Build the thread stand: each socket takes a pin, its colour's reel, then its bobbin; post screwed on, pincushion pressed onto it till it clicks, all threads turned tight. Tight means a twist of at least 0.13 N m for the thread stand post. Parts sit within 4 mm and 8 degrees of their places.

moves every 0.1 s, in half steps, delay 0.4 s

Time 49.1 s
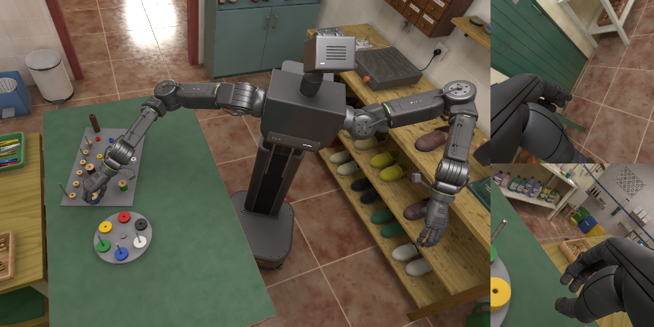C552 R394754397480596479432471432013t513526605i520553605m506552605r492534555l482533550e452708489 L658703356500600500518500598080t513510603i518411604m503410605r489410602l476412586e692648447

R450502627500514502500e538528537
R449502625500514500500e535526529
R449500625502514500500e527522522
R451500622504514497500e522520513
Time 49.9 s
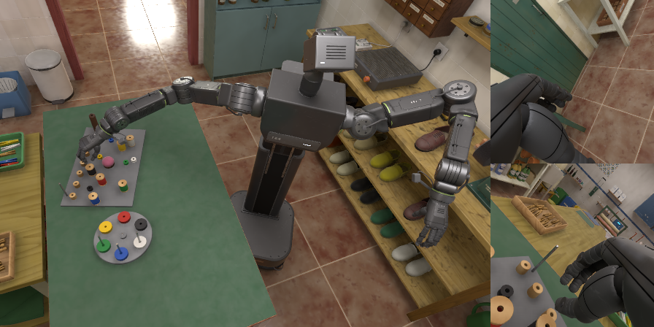C552 R377754440476595482422470445013t513526605i520553605m506552605r492534555l482533550e465716506 L658703356500600500518500598080t513510603i518411604m503410605r489410602l476412586e692647447

R462508588507516491500
R473512563507516491500
R485512535
hold
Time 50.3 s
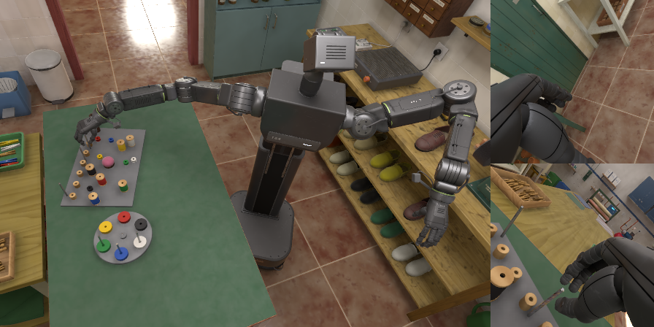C552 R370754459478596485418473450013t513526605i520553605m506552605r492534555l482533550e466716507 L658703356500600500518500598080t513510603i518411604m503410605r489410602l476412586e692647447

hold
hold
R498510498
R495522495
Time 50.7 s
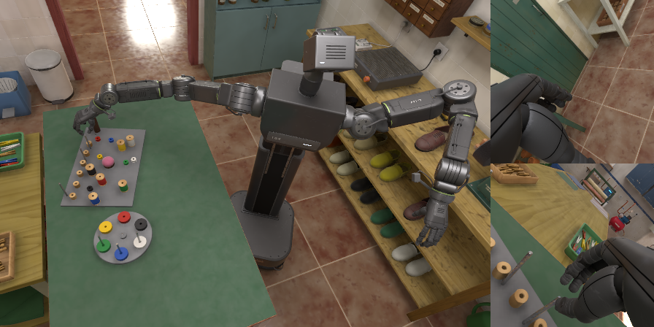C552 R363756474482598490412480457013t513526605i520553605m506552605r492534555l482533550e463713506 L658703356500600500518500598080t513510603i518411604m503410605r489410602l476412586e692647447

R495532495
R497532496
R500522500
hold
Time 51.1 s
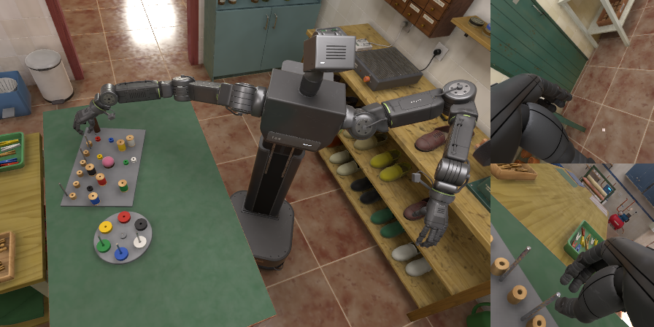C552 R363758475482598491412480457013t513526605i520553605m506552605r492534555l482533550e463713505 L658703356500600500518500598080t513510603i518411604m503410605r489410602l476412586e692647447

hold
hold
Rt500504500i500497500m500498500
Rt500506500i500495500m500496500
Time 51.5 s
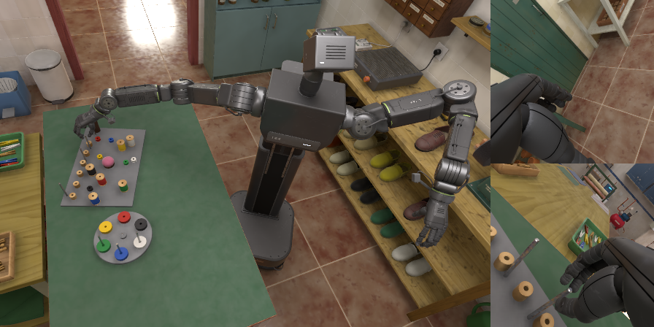C552 R362763474482598491412480457013t513526605i520553605m506552605r492534555l482533550e462715503 L658703356500600500518500598080t513510603i518411604m503410605r489410602l476412586e692647447

Rt500506500i500495500m500496500
Rt500506500i500495500m500495500
Rt500506500i500495500m500495500
Ri499494500m500495500
Rt500502499i499499500m499500500
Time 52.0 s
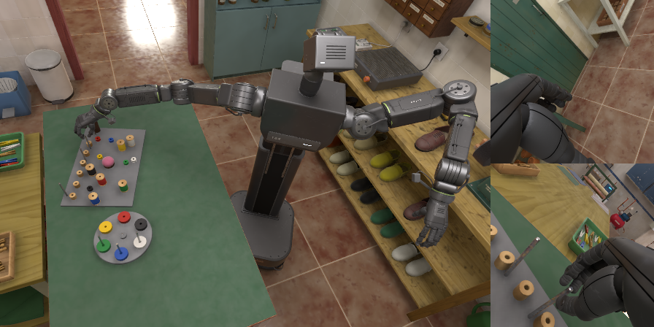C552 R362763474482598491412480457008t513529605i520550605m506550605r492534555l482533550e462715503 L658703356500600500518500598080t513510603i518411604m503410605r489410602l476412586e692647447

Ri499500499r500500499l500500499
Ri499500499
Ri500501499
hold
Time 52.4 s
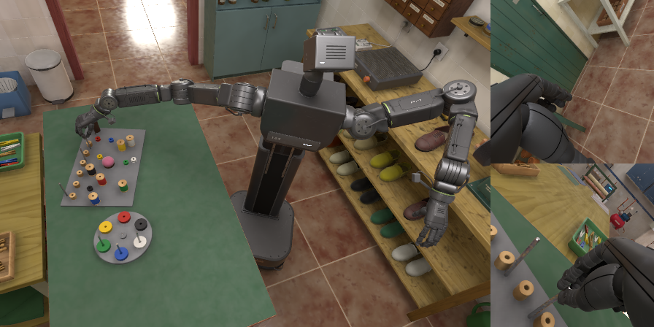C552 R362763474482598491412480457000t513534605i521546606m506546605r492534555l482533550e462715503 L658703356500600500518500598080t513510603i518411604m503410605r489410602l476412586e692647447

hold
R502478500500498500500
R502456498502496500500
R505422493502490500500i501503499
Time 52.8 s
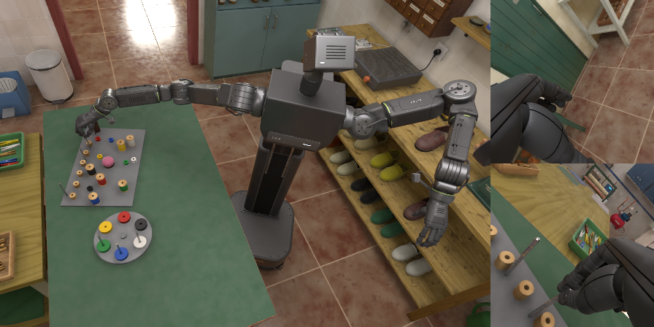C552 R362763474482598491412480457000t512534605i519543606m505547605r492534555l482533549e462715503 L658703356500600500518500598080t513510603i518411604m503410605r489410602l476412586e692647447

R510402486500484500500e497482510
R526392470500478498500t500503499i500501499m500498499e501496506
R542402452500476498500e505504505
R558434427502476500500
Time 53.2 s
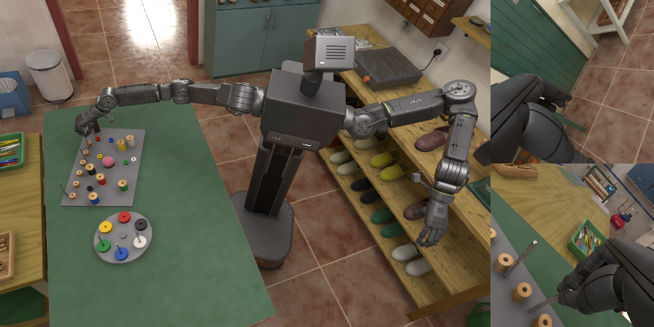C552 R362760474482598491412480456000t512534605i519542605m505547606r492534555l482533549e462714504 L658703356500600500518500598080t513510603i518411604m503410605r489410602l476412586e692647447

R572470409500476500500
R580500399500478498500
R584516395500478498500
R584522395500480498500
